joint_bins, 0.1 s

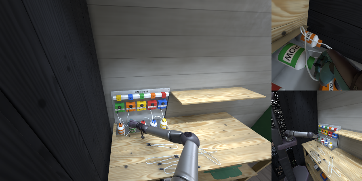R joints 41 94 64 81 -75 -10 -92, 750 89 160, 94 -1 -35, 1 100 -1, 0, tips 15 38 105, 18 59 108, 6 45 63, -10 43 56, -22 42 51. Torso joints 836. Base. Camera 32 140 930, 87 -11 -47, -13 -99 0

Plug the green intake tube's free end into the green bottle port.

129 129 129 128 129 129 126 0 127 117 135 126 139 136 128 127 131 129 126 130 129 128 130 128 128 128 128
